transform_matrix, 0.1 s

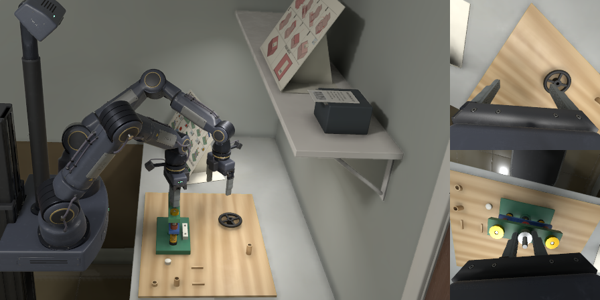R 408 -27 164, 0 0 -100, -29 96 0, 28. L 579 163 111, 0 0 -100, 55 -83 0, 105. Base. Camera 354 -1588 1190, 12 88 -47, 99 -9 8
right matrix: -0.957 -0.290 0.005 0.408 -0.290 0.957 -0.002 -0.027 -0.004 -0.004 -1.000 0.164; gripper: 0.028
left matrix: 0.833 0.553 -0.001 0.579 0.553 -0.833 0.002 0.163 0.000 -0.002 -1.000 0.111; gripper: 0.105
base: 0.000 0.000 0.000

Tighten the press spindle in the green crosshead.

right matrix: -0.979 0.205 0.002 0.408 0.205 0.979 -0.004 -0.027 -0.002 -0.004 -1.000 0.163; gripper: 0.000
